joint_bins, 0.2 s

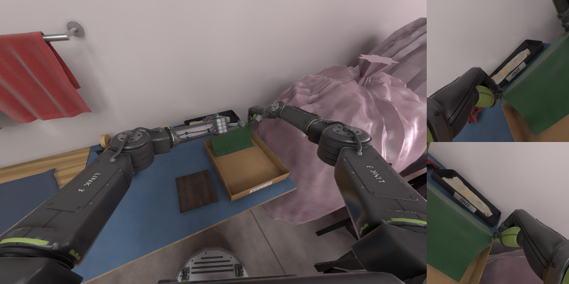R joints 80 26 -100 34 127 -26 -40, 745 -250 912, 24 8 -97, 87 43 25, 0, tips 16 41 126, 16 52 126, 7 45 63, -10 43 56, -22 41 51. L joints 78 -2 -97 56 31 -66 83, 667 -33 915, 24 8 -97, -96 -13 -25, 0, tips 14 -42 124, 18 -51 126, 6 -45 63, -10 -43 56, -22 -42 51. Torso joints 454. Base. Head -3 46. Camera 106 -6 1424, 69 -3 -72, -5 -100 0

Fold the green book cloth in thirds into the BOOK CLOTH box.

120 115 139 102 135 123 111 0 128 128 128 128 128 128 128 128 128 128 128 128 128 128 128 120 126 135 118 119 136 123 1 128 128 128 128 128 128 128 128 128 128 128 128 128 128 128 128 128 128 128 128 128
